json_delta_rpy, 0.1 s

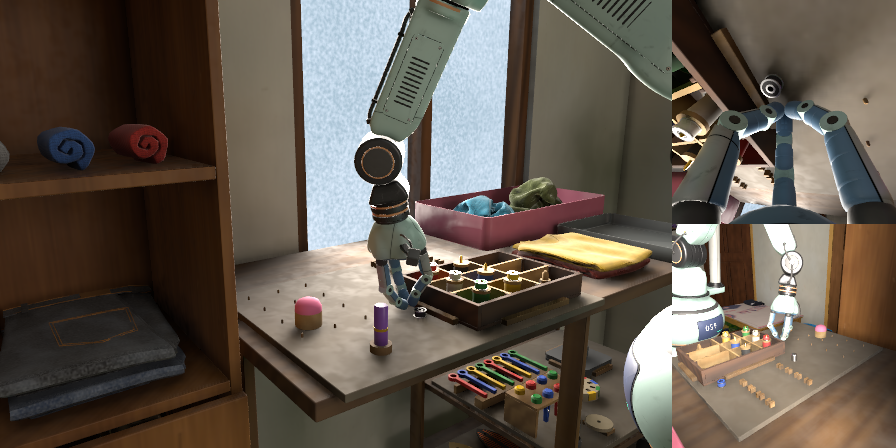R 414 -32 36, -7 -22 -97, 95 27 -13, 1, tips 0 -8 147, 8 5 147, -7 5 148. Base. Camera 1 731 366, 57 -79 -23, -81 -59 -2

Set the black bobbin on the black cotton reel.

{"arm": {"position": {"x": -0.3, "y": 0.4, "z": -0.9}, "rotation": {"roll": 0.1, "pitch": 0.2, "yaw": 0.0}, "grip": 0.00, "thumb": {"thumb_x": 0.0, "thumb_y": 0.2, "thumb_z": -1.8}, "index": {"index_x": -2.2, "index_y": -0.7, "index_z": -1.8}, "middle": {"middle_x": 3.1, "middle_y": -2.4, "middle_z": -3.5}}}
